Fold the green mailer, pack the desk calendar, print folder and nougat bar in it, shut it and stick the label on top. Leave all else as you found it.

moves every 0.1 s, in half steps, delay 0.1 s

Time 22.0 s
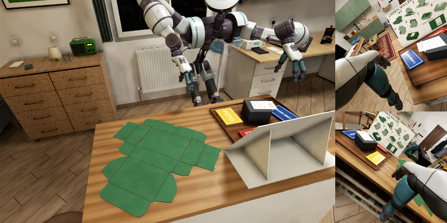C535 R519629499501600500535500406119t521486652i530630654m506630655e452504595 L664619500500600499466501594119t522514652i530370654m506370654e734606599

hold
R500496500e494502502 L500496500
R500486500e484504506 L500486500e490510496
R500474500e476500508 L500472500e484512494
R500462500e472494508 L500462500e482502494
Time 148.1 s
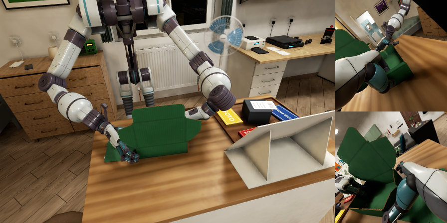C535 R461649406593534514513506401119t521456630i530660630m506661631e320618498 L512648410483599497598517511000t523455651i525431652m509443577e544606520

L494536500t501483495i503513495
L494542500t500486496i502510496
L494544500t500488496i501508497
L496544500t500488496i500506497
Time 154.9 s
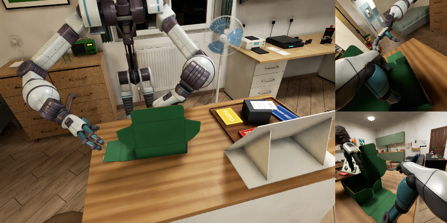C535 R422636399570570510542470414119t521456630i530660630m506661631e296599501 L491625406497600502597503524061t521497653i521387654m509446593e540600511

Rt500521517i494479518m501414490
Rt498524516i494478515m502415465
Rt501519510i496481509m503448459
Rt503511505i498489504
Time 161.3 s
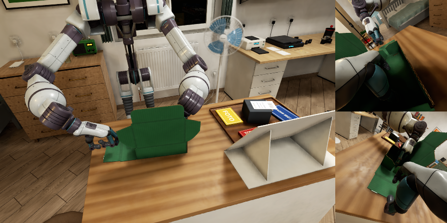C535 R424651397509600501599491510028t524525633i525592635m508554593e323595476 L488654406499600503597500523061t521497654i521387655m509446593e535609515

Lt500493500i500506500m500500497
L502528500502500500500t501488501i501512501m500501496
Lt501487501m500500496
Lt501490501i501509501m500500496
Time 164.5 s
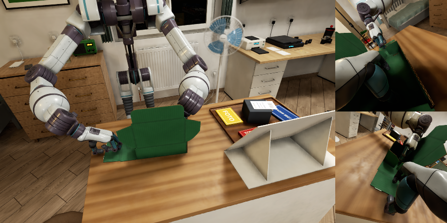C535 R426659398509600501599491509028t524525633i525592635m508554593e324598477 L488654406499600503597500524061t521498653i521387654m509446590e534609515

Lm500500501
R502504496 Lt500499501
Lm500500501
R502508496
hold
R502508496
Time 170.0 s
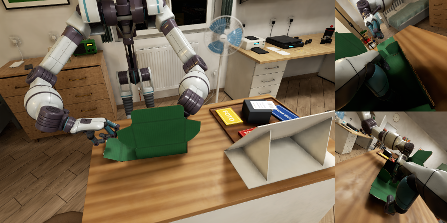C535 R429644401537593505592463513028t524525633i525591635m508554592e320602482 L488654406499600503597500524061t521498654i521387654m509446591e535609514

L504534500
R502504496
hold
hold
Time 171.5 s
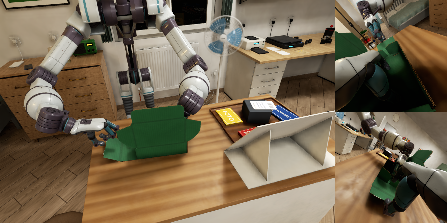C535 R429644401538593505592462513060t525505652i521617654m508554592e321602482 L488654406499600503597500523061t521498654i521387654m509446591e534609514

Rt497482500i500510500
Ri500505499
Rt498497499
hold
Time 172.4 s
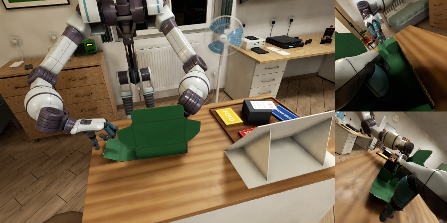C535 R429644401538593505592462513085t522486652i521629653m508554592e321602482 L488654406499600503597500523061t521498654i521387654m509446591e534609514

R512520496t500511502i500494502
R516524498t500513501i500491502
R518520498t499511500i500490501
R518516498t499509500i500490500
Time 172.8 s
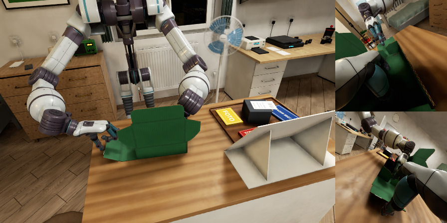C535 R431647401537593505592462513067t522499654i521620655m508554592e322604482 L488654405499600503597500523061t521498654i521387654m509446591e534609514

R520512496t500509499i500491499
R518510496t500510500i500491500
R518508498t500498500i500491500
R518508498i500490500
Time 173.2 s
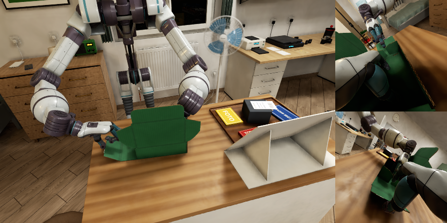C535 R435649402537593505592462513050t521510653i521608655m508554592e325605481 L488654405499600503597500523061t521498654i521387654m509446591e534609514

R520506498i500489500
R520506498t500501500i500499500
R520506498t501510500i501497499m500500499
R518508498t501520500i502487499m500500496
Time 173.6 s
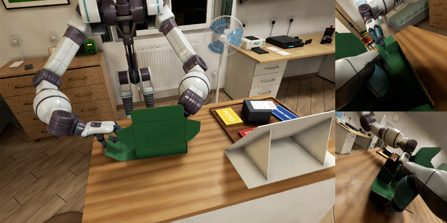C535 R438649402537593505592462513051t521505653i521599655m508554592e327606481 L488654405499600503597500523061t521498654i521387654m509446591e534609514

R518508498t502529498i503476496
R518506496t501525497i502478496m500500496
R518504496t502526494i503478494m500500496
R518496498t498493501i497516503m500500503
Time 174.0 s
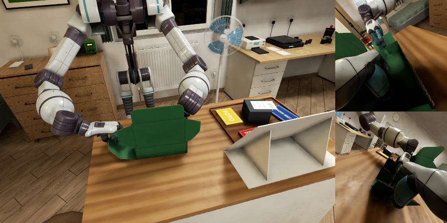C535 R441650403537593505592462513012t523531652i524574651m508554587e329606480 L488654405499600503597500523061t521498654i521387654m509446591e534609514

R518488498t498486502m500500503
R518476498t498482503e498486490 L504534502
R516468498t499490501m500500503
R520462498
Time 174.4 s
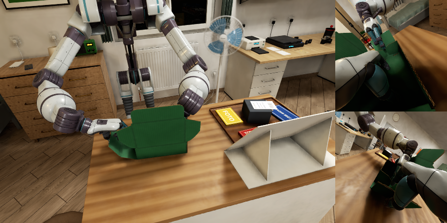C535 R445646403537593505592462513034t521519654i522592654m508554590e329605479 L488654406499600503597500523061t521498654i521387654m509446591e534609514

R528460498
R538458499t501503499m500501501
R542462501t501506499
R542470501t501507499
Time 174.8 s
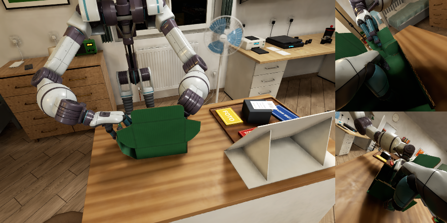C535 R451635404537593505592462513037t521516653i522593654m509554593e332602476 L488654406499600503597500523061t521498653i521387654m509446591e534609514

R534480501t501507500
R520492498t501507500
R508500496t501508500
hold
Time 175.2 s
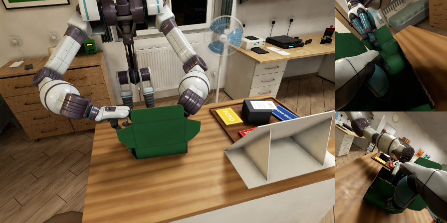C535 R456632405537593505592463513034t521519653i522593654m509555593e334601474 L488654406499600503597500523061t521498653i521387654m509446591e534609514

Rt500507499
Rt500507499m500499501
R502502496t500507499
R492490494
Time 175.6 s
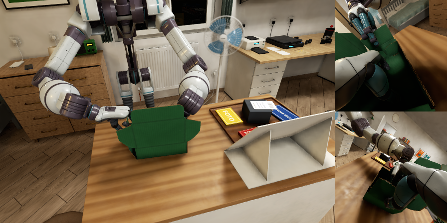C535 R456632405537593505592463513032t521521653i522593654m509555593e334601474 L488654406499600503597500524061t521498653i521387654m509446591e534609514

R480474492t501507499
R462466487t501505500
R446474487e460480505
R426494485502500498500t500501500e452486515
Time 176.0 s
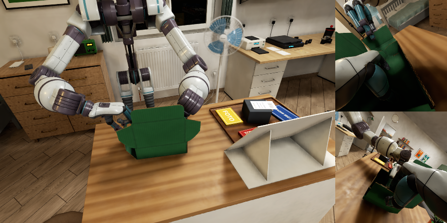C535 R450626404537593505592462513026t522527653i522593654m509554593e331599474 L488654406499600503597500524061t521498654i521387654m509446591e534609514

R410510483t500499500e450494525
R398520482502500498500t500496500e450498529
R396522482502500498500e450496529
R404524482502500498500t500496500e456494525
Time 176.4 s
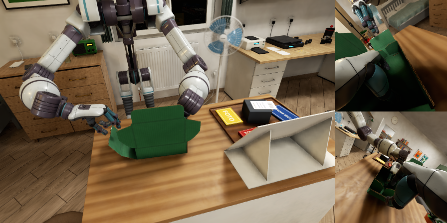C535 R430627401539592505591461512027t522525653i522593654m509554593e320597479 L488654406499600503597500524061t521498653i521387654m509446591e534609514

R418526485
R444538487500500502500
R468556492500498506500
R488570494500498510500
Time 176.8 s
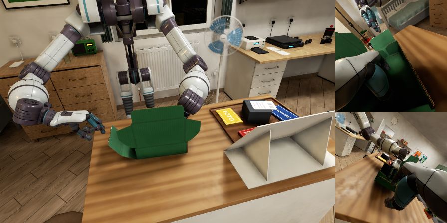C535 R415633399540592505591460512030t522523653i522593654m509554593e312597483 L488654406499600503597500524061t521498653i521387654m509446591e535609514

R500572494500500510500
R510558496500500508500
R516538498500500506500
R526514498500500502500
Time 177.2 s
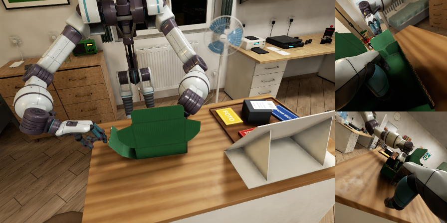C535 R415646399534594505593465513030t522523653i522593654m509554593e315600484 L488654406499600503597500524061t521498653i521387654m509446591e535609514

R534502499500500498500e510502494
R532494499502500490500
R524490498502500486500
R522488498502500482500
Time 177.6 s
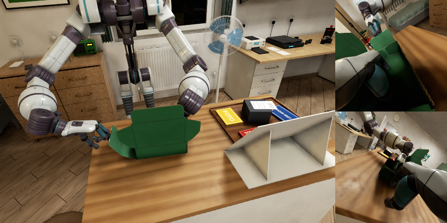C535 R421645400538592506591462513030t522523653i522593654m509554593e317601483 L488654406499600503597500524061t521498653i521387654m509446591e535609514

R524484498502502478500
R534488501504500476500
R544490501504500476500
R560496503504500478500
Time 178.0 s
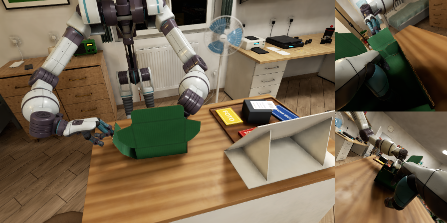C535 R427641401552585507584448512030t522523653i522593654m509554593e320606485 L488654406499600503597500524061t521498653i521387654m509446591e535609514

R572502505502500482500e540528501
R578502505502500486500e542524497
R576502505502500490500i500501500e540520497
R572504505502500492500e538518497
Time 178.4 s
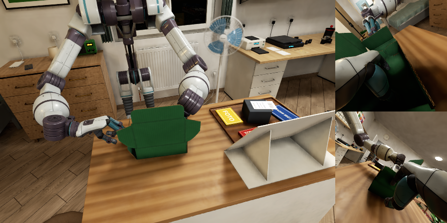C535 R443639403563577509577437511030t522523653i522592654m509554593e330612485 L488654406499600503597500524061t521498653i521387654m509446591e534609514

R568502505500500494500i500501501
R562500503
R556502503500500502500
R544506501500502512500i500502500
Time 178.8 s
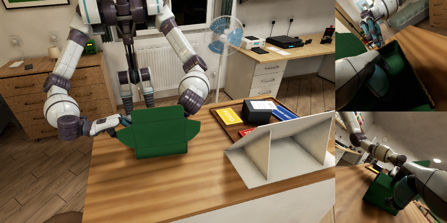C535 R456638405564576509575435511030t522522653i522593655m509554593e337615483 L488654406499600503597500524061t521498653i521387654m509446591e534609514

R532508499498502520500
R520508498496500526500
R514510498496500530500i499500500
R512514496497500534500e495454466
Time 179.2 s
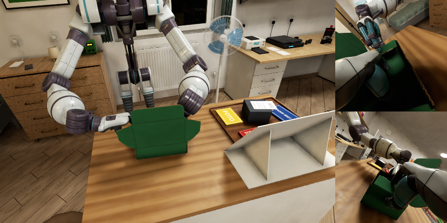C535 R460638405553584507584446512031t522522653i522595655m509554593e338611480 L488654406500600503597500524061t521497654i521387654m509446591e534609514

R514518496497500534500i500499500 Lt500499500
R514516494495500534500 Lt501498500m500500499
R512520496495500532500i500498500 Li501502501
R510520496498500530500t499503501
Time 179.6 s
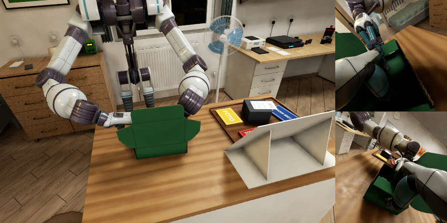C535 R461641405530595504594470513033t522521653i522594655m509554593e339601472 L488654406499600503597500524061t521497653i521386654m509446591e534609514

R510518496498500526500
R508512496498500522500 Lt500499500
R506512496498500518500t500502500 Lt500497500i500503500m500500499
R504510496500500512500 Lt500496500i500504500m500500498
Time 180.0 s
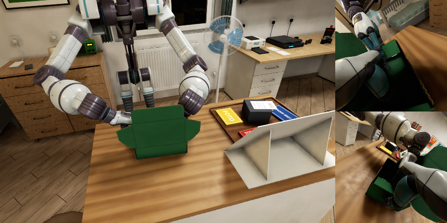C535 R462643405516599502598484514030t521522654i522592655m509554593e341597468 L489654406499600503597500524061t521497653i521386655m509446590e535609514

R504510496t500502499 Lm500500497
Lt500497500i500503500
Ri499503499 Lt500498501m500500499
Ri499504500 Lm500500501
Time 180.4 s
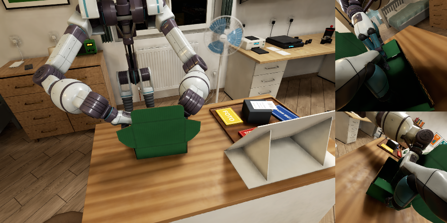C535 R462644406513599502598487514028t521523653i522590655m509554593e342596467 L489654406499600503597500524061t521497653i521386654m509446587e534609514

Ri499505500 Li500502501
Ri499506500 Lt500499500i500502500m500500502
R504510496500500502500t501507499i501496499m500500498 Li500501500m500500502
R502514496500500504500m500500497 Lt500496500i500504500m500500501
R500518496500502506500i500496500m500500497 Lt500497501i500504501m500500499
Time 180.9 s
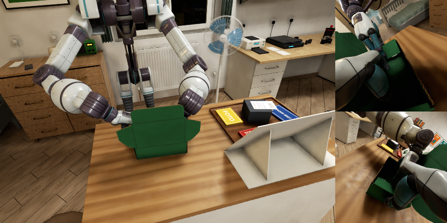C535 R462644406512599501598488514026t521525653i523589654m509554592e342596467 L489654406499600503597500524061t521497653i521386654m509446590e534609514

R500518496500502506500i500497500m500500497 Li500503501
R498520496t500505500i500496500 Lt500498500i500502500
R496522496t500505500i500496500m500500498
R494520494t500505500i500496500 Lt501494500i501505500m500500499
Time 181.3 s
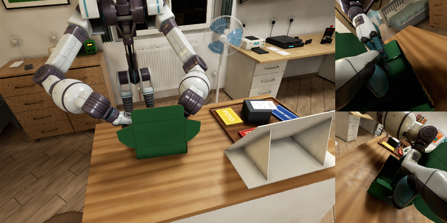C535 R462646406510600501599490513021t522528652i523586654m509554589e343596467 L488654406499600503597500524061t521497653i521387655m509446589e534609514

R494512494502500498500t500505500i500496500 Lt501495501i501504501m500500498
R494506494502500496500t500506499i500494499m500501499 Lt500496501i500503501
R494506496502500496500t500507499i501493499 Lt500497501
R494506494500500496500t500507499i501491498m500500499 Li500502500m500500501
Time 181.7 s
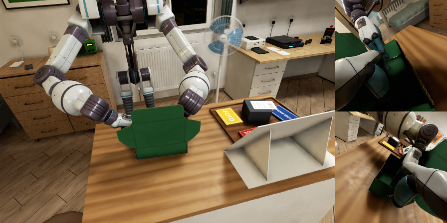C535 R460648405511599501599489513016t521532653i523583654m509554588e342597468 L488654406499600503597500524061t521497653i521387655m509446587e534609515

R492508494500500494500t501507499i501490498 Lt500498500
R492508494t501509498i501490498m500499499 Lt500499500m500500502
R490508494502500496500t501510498i502489498m500499498 Lm500500502
R492508494502500494500t501511497i502489497e490500504 Lm500500502
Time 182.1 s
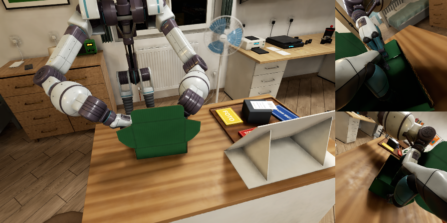C535 R460648405514599501598486514013t522534653i523580654m509556587e341598469 L489654406500600503597500524061t521497653i521386654m509446588e534609514

R492508494502500494500t501513497i502488497m500499498e490502504 Li500502500
R492508494502500494500t501514497i501487497 Lm500500501
R492508494504502494500m500499498 Li500502501m500500501
R494508496502502494500t501514497i502486496
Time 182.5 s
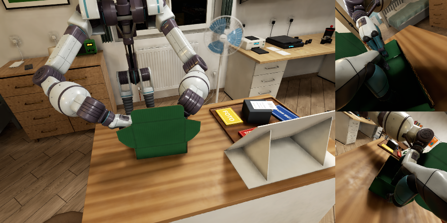C535 R459647405517599502598483514009t522537652i524577654m509556585e340598469 L488654406500600503597500524061t521497653i521386654m509446590e534609514

R496508496502500494500t502514496i503483494m500499499
R496506494502500494500t502515496i503482494 Lm500500501
R498506494502500494500t502516496i503481494 Li500501500
Rt502517495i503480493m500500499
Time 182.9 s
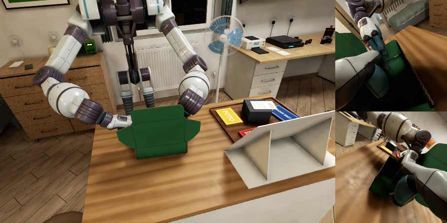C535 R459647405521598502597479513006t522540652i524577654m509555583e339599471 L488654406499600503597500524061t521498653i521387655m509446591e534609515

R498506496502500496500t502518495i503479493
R498506496502500496500t503519494i504478492m500500499
hold
Rt503520493i504476491m500500499
